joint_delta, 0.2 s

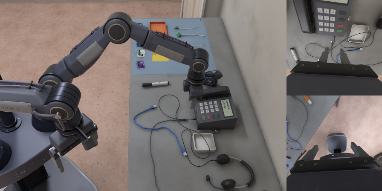R joints -46 35 -11 67 -10 90 38, 445 29 1130, 0 0 -100, 0 -100 0, 110. L joints 38 35 0 62 -16 70 11, 460 574 935, 0 0 -100, 71 -70 1, 36. Torso joints 494. Camera 919 -198 1888, -48 50 -72, 72 69 0

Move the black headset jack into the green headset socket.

done
